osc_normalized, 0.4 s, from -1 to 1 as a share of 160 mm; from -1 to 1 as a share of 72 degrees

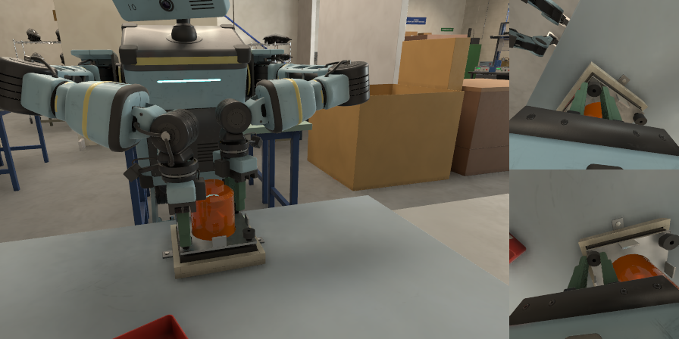R 519 -66 75, 0 0 -100, -100 4 0, 23. L 394 64 75, 0 0 -100, 92 40 0, 25. Base. Camera 1122 -93 404, -91 26 -31, 28 96 -1

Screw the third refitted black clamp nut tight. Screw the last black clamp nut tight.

[0.000, 0.000, 0.000, 0.000, 0.000, 0.000, 0.36, 0.001, 0.001, 0.002, 0.000, -0.006, 0.003, 0.36, 0.000, 0.000, 0.000]
